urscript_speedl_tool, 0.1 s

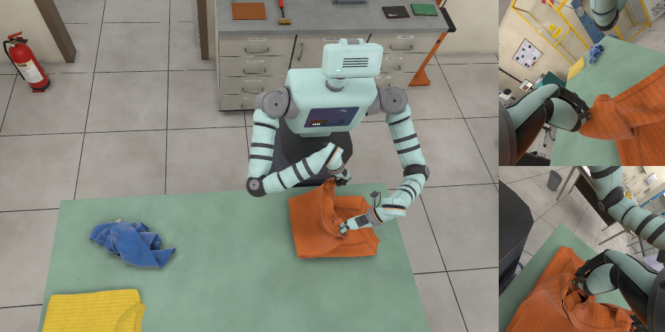R 415 1253 645, -17 99 -1, 97 17 -17, 0, tips 15 40 102, 19 49 106, 4 41 103. L 428 1257 450, -17 98 -2, 92 17 35, 0, tips 15 -39 101, 19 -50 105, 3 -47 104. Base. Camera 2289, 5 87 49, 100 -6 0

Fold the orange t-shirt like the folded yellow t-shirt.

speedl(in_tool([0.011, 0.049, 0.016, 0.00, 0.00, 0.00]), a=5) # right
rq_move(255) # right
set_thumb([0.000, 0.000, 0.000]) # right
set_index([0.000, 0.000, 0.000]) # right
set_middle([0.000, 0.000, 0.000]) # right
speedl(in_tool([-0.015, 0.047, 0.018, 0.08, 0.04, 0.00]), a=5) # left
rq_move(255) # left
set_thumb([0.000, 0.000, 0.000]) # left
set_index([0.000, 0.000, 0.000]) # left
set_middle([0.000, 0.000, 0.000]) # left
set_base([0.000, 0.000, 0.00])
